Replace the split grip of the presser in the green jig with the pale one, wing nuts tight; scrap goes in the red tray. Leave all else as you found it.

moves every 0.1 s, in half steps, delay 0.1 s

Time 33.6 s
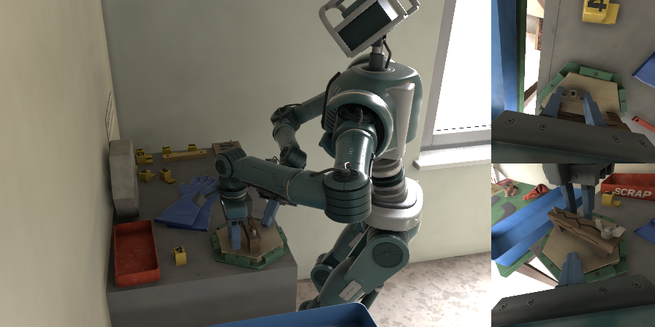C525 R512671510460556427413500549000e535641626 L491668492500600500481500598038e545607440

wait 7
L499502498500500500512
hold
hold
hold
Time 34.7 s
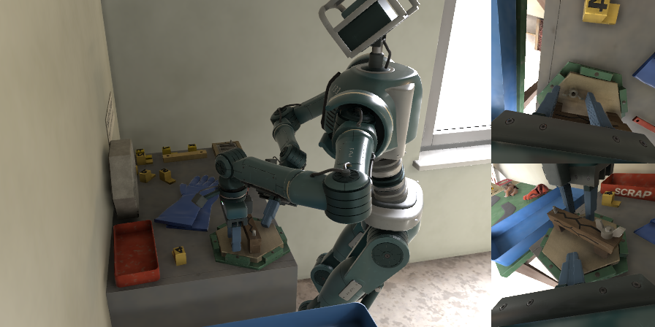C525 R512671510460556427413500549000e535641626 L491669491499600500481500598050e545607440

L498492501
L498468501
L500442504
L503424512499504498500
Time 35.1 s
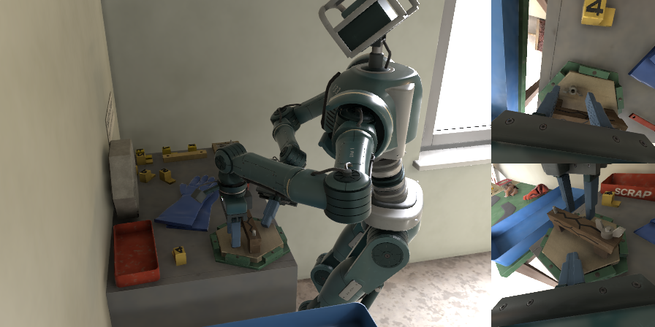C525 R512671510460556427413500549000e535641626 L491664492499600500481500598050e545607440

L507420527499508498500
L515448561502512499500
L522482588502514499500
L524498594499516498500
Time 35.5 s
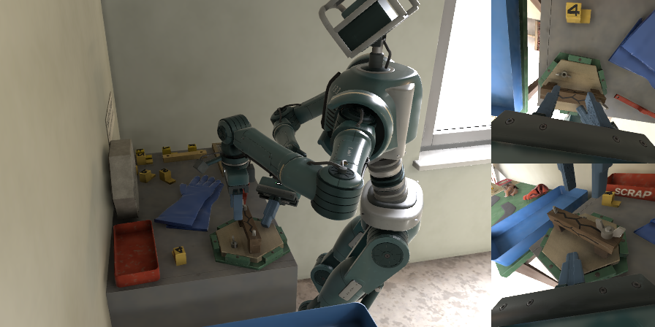C525 R512671510460556428413500549000e535641626 L494651501500600501487499599050e540606441

L521506580499512498500
L515518552502506499500
L508530525
L501532508
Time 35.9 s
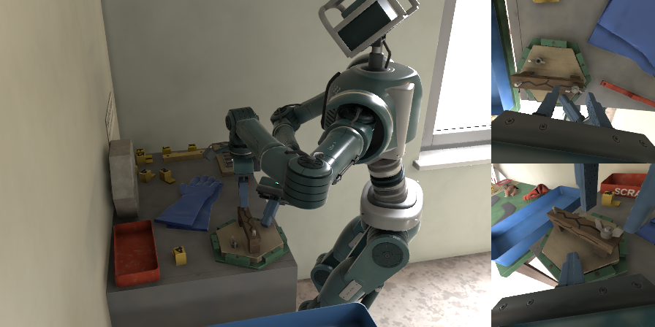C525 R512671510460556427413500549000e535641626 L498653516500600500494500600050e527603447

L499524503
L500514500
hold
hold
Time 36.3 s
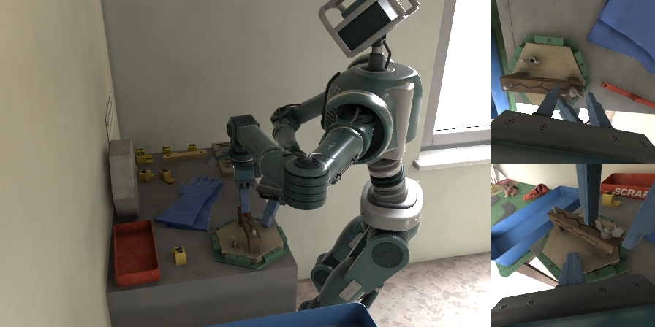C525 R512671510460556427413500549000e535641626 L498657516500600500494500600050e527604447

L499500498500500500460
L497500499500500500460
L498500501500500500460
L498500501500500500461
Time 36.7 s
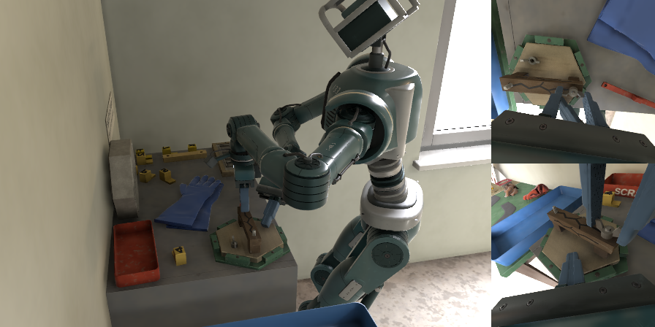C525 R512671510460556427413500549000e535641626 L498657516500600500494500600038e527604447

hold
L497500499500472500500
L497500499500428500500
L497500499500426500500
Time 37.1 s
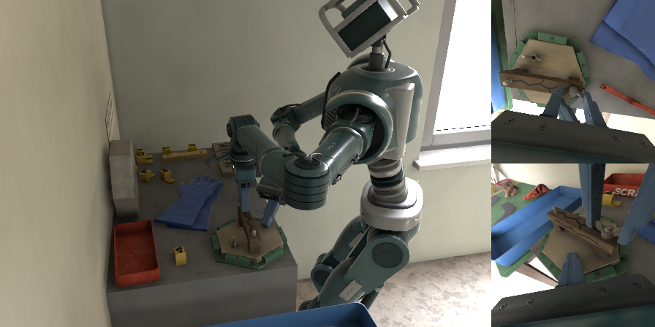C525 R512671510460556427413500549000e535641626 L498657516500600500480500598037e527604447

L497500499500460500500
hold
hold
L499500498500500500510
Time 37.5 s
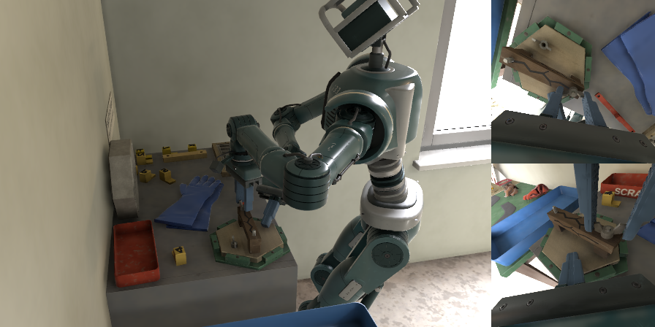C525 R512671510460556427413500549000e535641626 L498657516500600501454500589037e527604447

hold
hold
hold
L503502501500498500500
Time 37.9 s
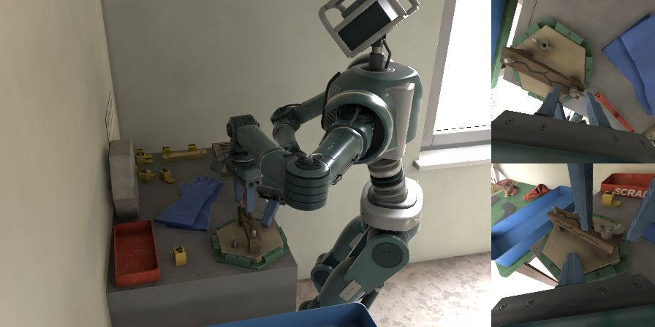C525 R512671510460556427413500549000e535641626 L498657516500600501454500589047e527604447

L515500511500492500500
L528500514500484500500
L529500501500480500500
L515500485500484500500
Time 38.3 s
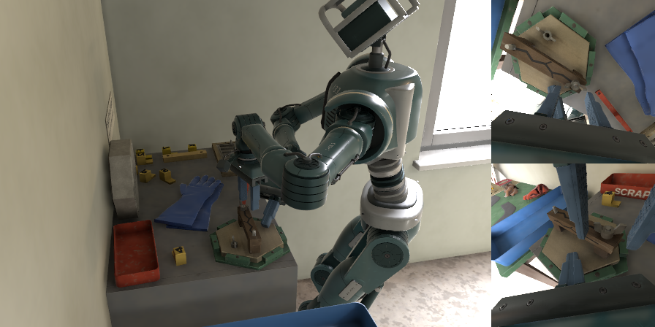C525 R512671510460556427413500549000e535641626 L502657518500600500447500585047e526604447

L481500475499506498500
L450500469499526498500
L451502460500534500500
L468502450500536500500
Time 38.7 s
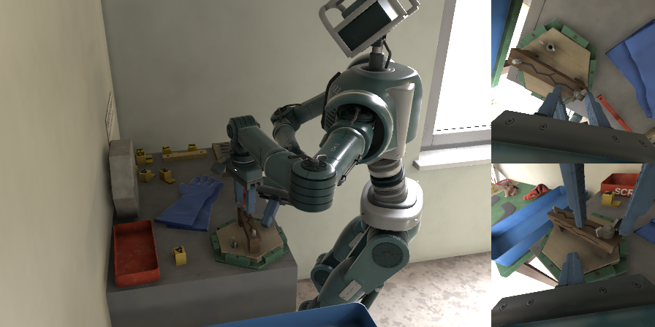C525 R512671510460556427413500549000e535641626 L497657513500600500454500589047e529605446

L500500454500538500500
L523500467500536500500
L544500490500536500500
L546500511500536500500
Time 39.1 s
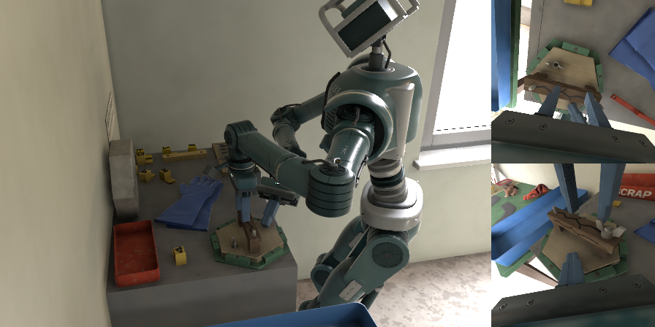C525 R512671510460556427413500549000e535641626 L498657505500600500479500598047e537605442

L532500530500536500500
L505500539500536500500
L474500541500538500500
L449500532500538500500
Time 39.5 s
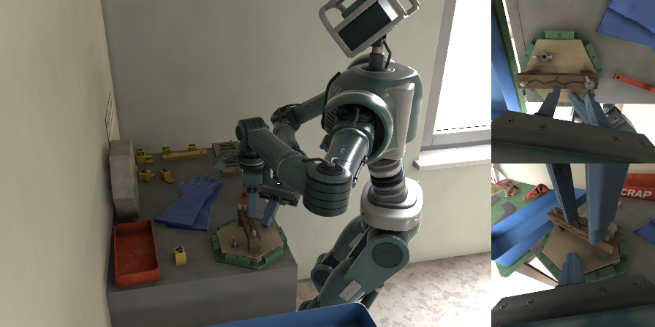C525 R512671510460556428413500549000e535641626 L502657511500600500506500600047e536605443

Re500500500 L436502512500536500500e455490523
L436502492500534500500
L456500473500534500500
L486500460500532500500
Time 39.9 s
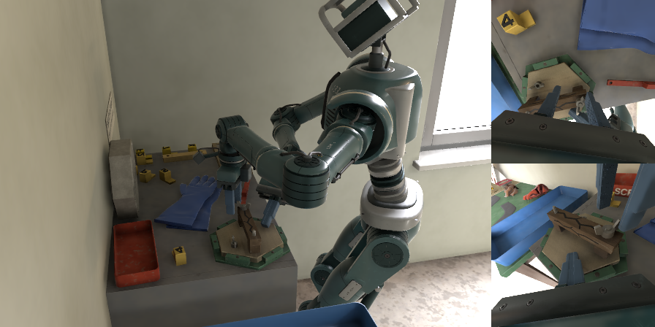C525 R512671510460556427413500549000e535640626 L490656513500600500533500594047e527603447

L519500457500520500500
L542500465
L553500486
L548500510500500500500
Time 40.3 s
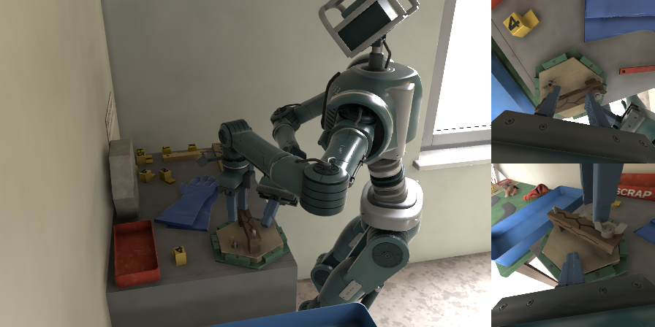C525 R512671510460556427413500549000e535640626 L495656505500600500544500590047e535605443

L528500531
L503500544
L473500544
L453502533
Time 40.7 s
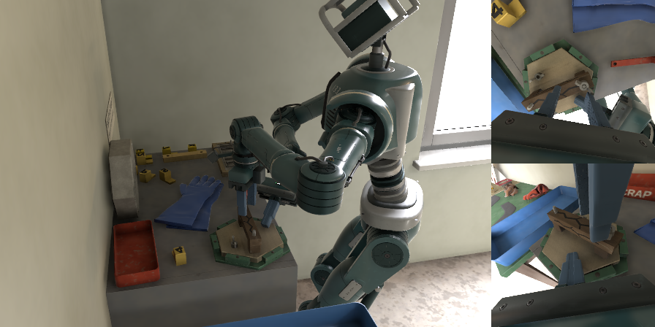C525 R512671510460556428413500549000e535640626 L499656512500600500544500590047e533605444

L446502510
L451500486
L472500464
L498500453
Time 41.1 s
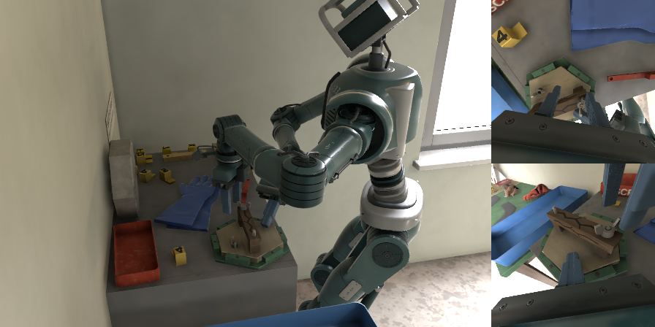C525 R512671510460556427413500549000e535640626 L489656513500600500544500590047e525604448

L527500456
L548500469
L555500492
L546500516
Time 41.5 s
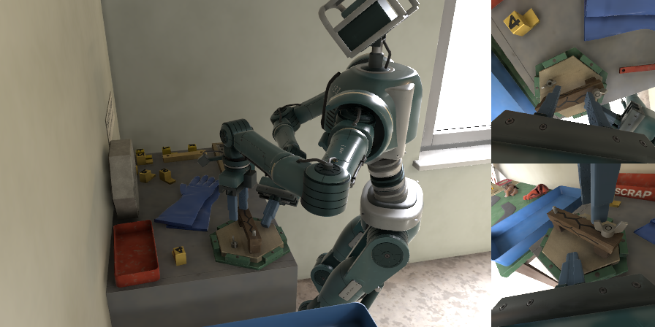C525 R512671510460556427413500549000e535640626 L496656505500600500544500590047e535605443

L522500536
L497500545
L469502541
L449502528
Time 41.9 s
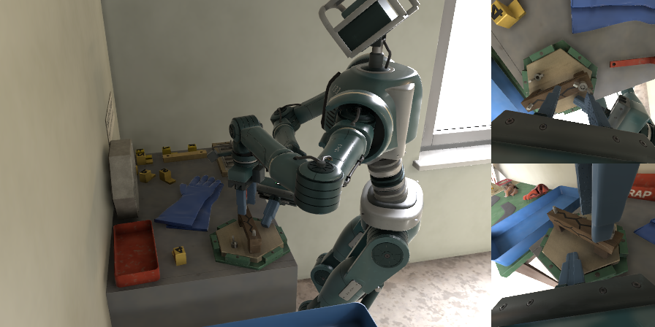C525 R512671510460556428413500549000e535640626 L499656512500600499544500590047e532605444

L445500504
L455500482
L479500461
L504500453
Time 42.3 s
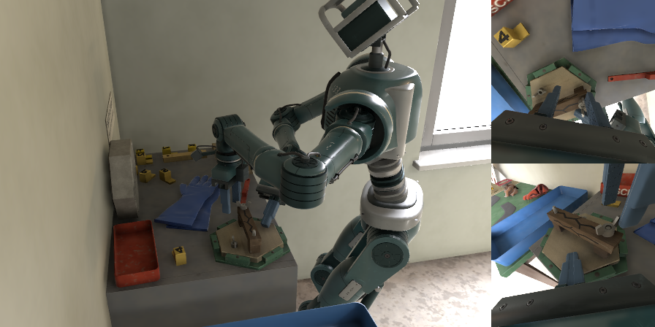C525 R512671510460556427413500549000e535640626 L489656512500600500544500590047e526604448

L532500458
L550500475
L553500497
L541500520
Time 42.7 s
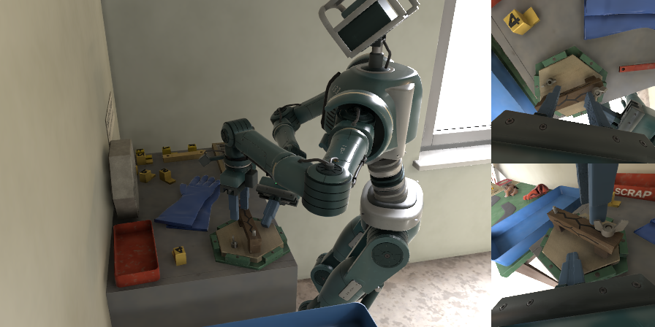C525 R512671510460556427413500549000e535640626 L496656505500600500544500590047e536605443

L516500539
L498502546
L500502537502504499500
L506502526502506499500
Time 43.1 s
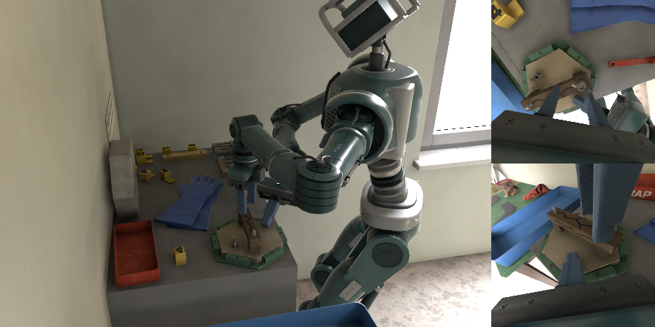C525 R512671510460556427413500549000e535640626 L499656513500600500544500590047e532605445

L494502516500506500500
L479502511500506500500
L481502506
L492500501500502500500
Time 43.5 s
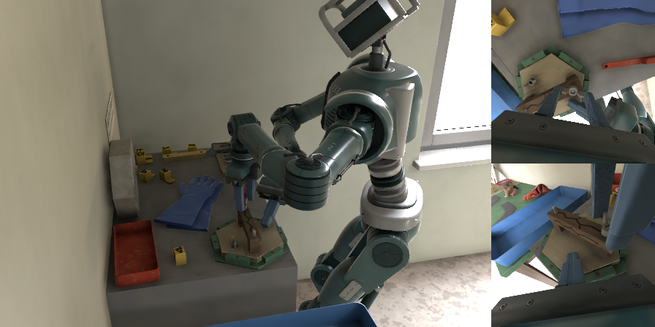C525 R512671510460556427413500549000e535640626 L498656516500600500548500588047e527604447

hold
hold
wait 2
L500502500500500500460
L500502500500500500460
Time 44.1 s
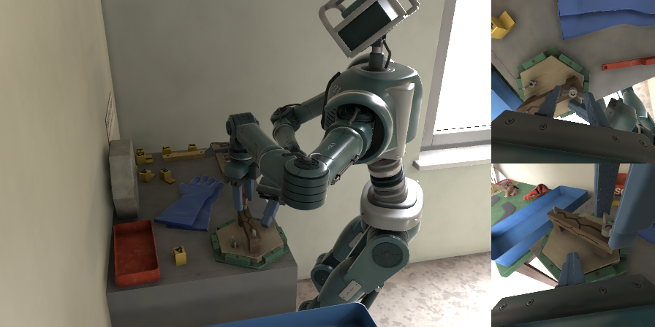C525 R512671510460556427413500549000e535640626 L497656516500600500549500587047e526604447

L500500500500500500460
L500500500502500499490
L500500500500500500490
L500500500500478500490
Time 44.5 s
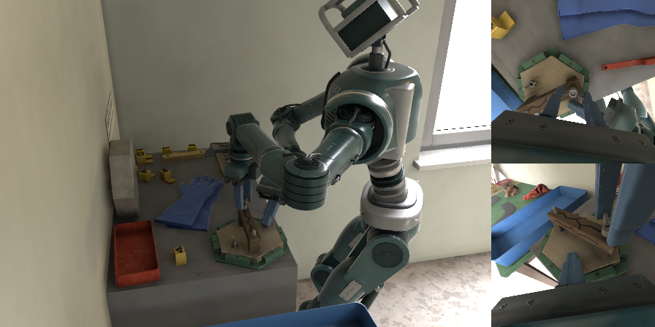C525 R512671510460556427413500549000e535640626 L497656516500600500549500587038e526604447

L500500500500444500500
L500500500500422500500
L499500498500416500500
L499500498500414500500
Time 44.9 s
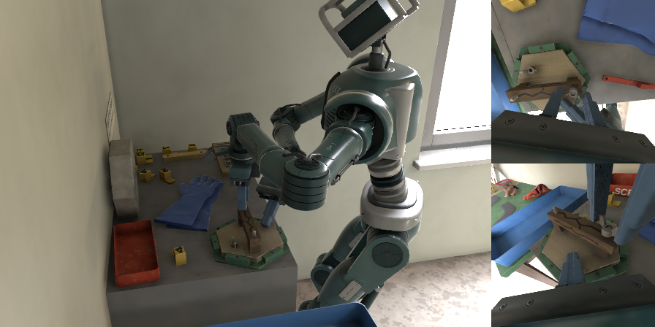C525 R512671510460556427413500549000e535640626 L497656516500600500509500600038e526604447

L499500498500414500500
L500500500500416500500
L500500500500416500500
L500500500500436500500
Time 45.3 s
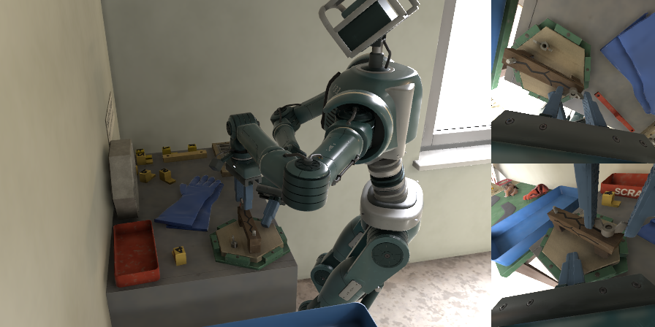C525 R512671510460556427413500549000e535640626 L497656516500600500448500586038e527605447

L499498498500470500500
hold
L500498500
hold
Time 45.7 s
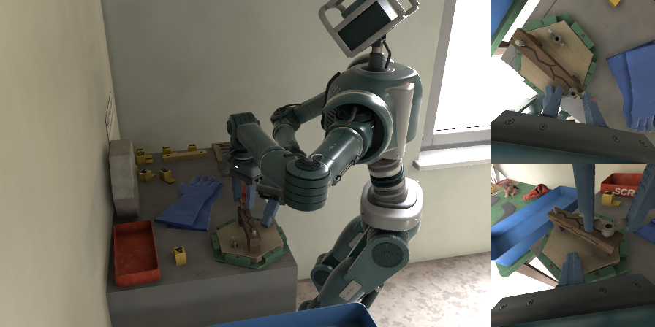C525 R512671510460556427413500549000e535640626 L497655516500600500431499573038e527605447

hold
L497498499
L497486499
L497474497499502498500
L481476482499518498500
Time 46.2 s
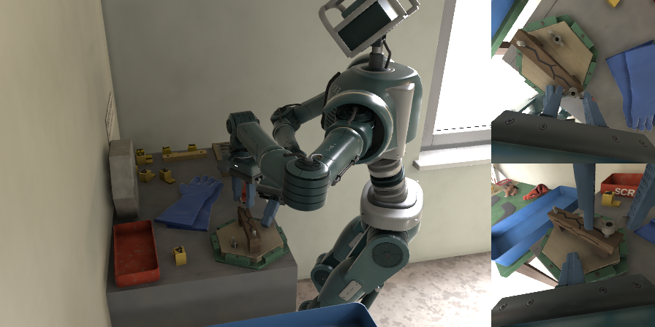C525 R512671510460556427413500549000e535640626 L497654516500600500432500573038e527605447

L463490468500534500500
L454510458500548500500
L454528458500558500500
L471550473500556500500
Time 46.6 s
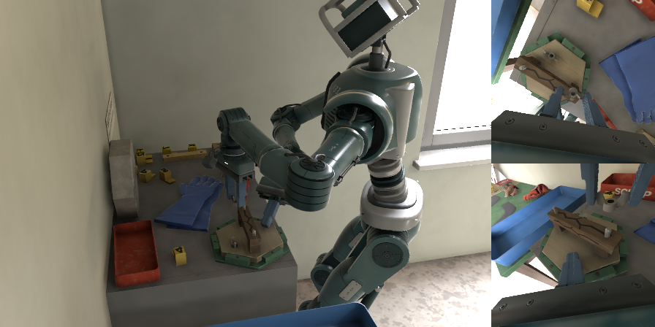C525 R512671510460556427413500549000e535640626 L491652511500600500450500586038e528604446

L489566489501546502500
L499562498501528502500
L502548499
L500534500
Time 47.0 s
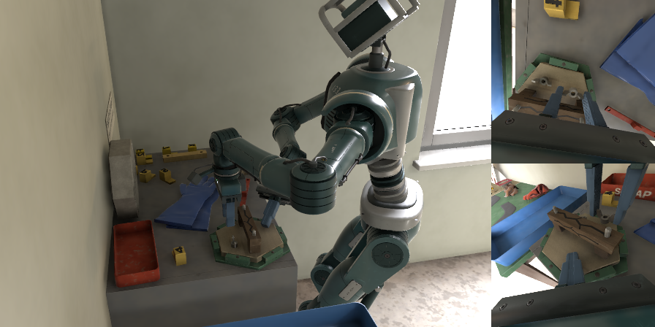C525 R512671510460556427413500549000e535640626 L487663507500600500480500598038e530606445

L500524500
hold
hold
hold
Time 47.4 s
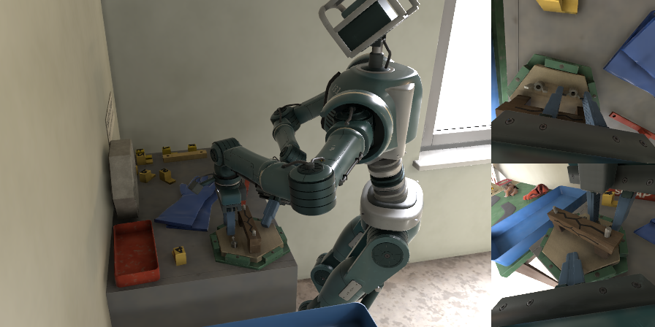C525 R512671510460556427413500549000e535640626 L488669507500600500481500598038e530606446

L500502500500500500512
hold
hold
hold
L497486499
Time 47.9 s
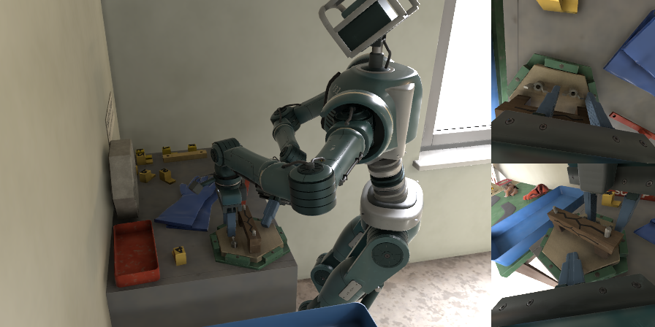C525 R512671510460556427413500549000e535640626 L488669507500600500481500598050e530606446

L497460499
L499446498500490500500
L502448499499474498500
L508462494499448498500
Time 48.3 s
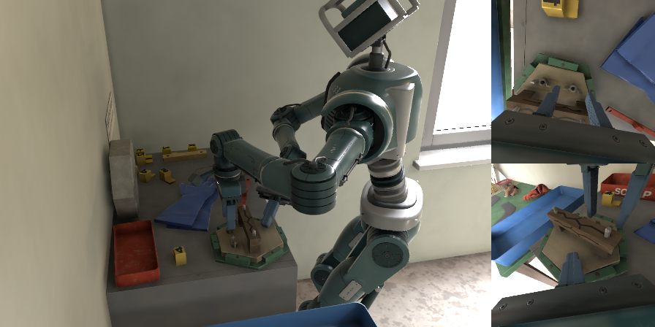C525 R512671510460556427413500549000e535640626 L488662507499600500478500598050e530606445

L521478489500418500500
L531490485500400500500
L534498483500394500500
L534502483500392500500
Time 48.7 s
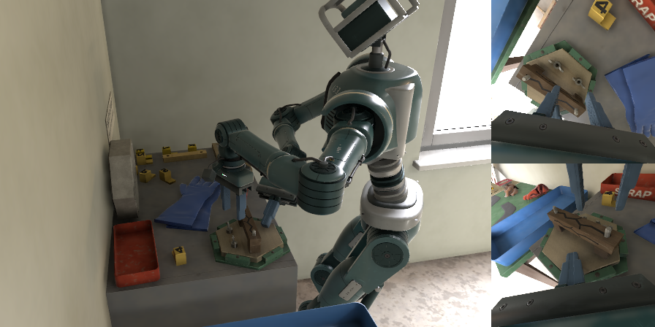C525 R512671510460556427413500549000e535640626 L492656505500600500431500573050e534605443

Re500500500 L534502483500394500500e536506487
L529510486499402498500
L518526492500420500500
L509538496499446498500
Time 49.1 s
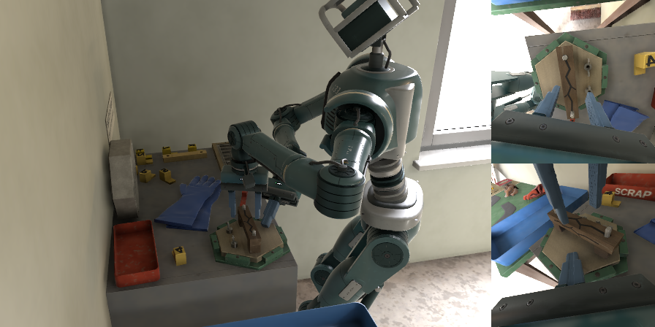C525 R512671510460556427413500549000e535640626 L499657502500600500400500505050e542605441

L502536499500476500500
L499526498500494500500
hold
hold
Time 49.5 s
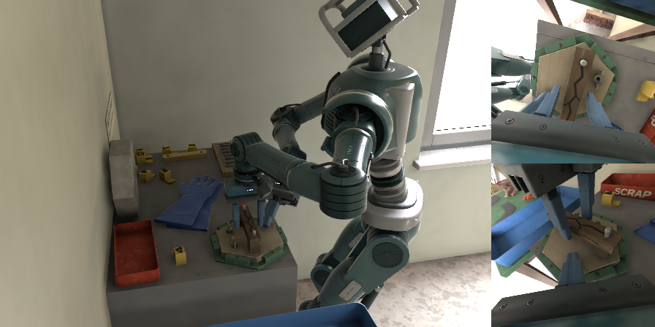C525 R512671510460556427413500549000e535640626 L500664502500600500402500480050e543605440

hold
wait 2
L497502499
hold
hold
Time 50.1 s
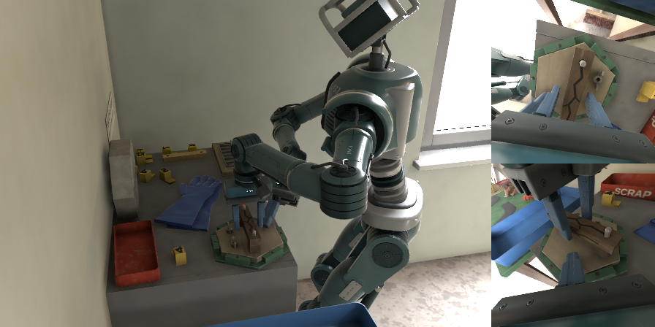C525 R512671510460556427413500549000e535640626 L500664501500600500402500481050e543605440

hold
L500500500500500500460
L498500501500500500460
L498500501500500500460
L500502500500500500461
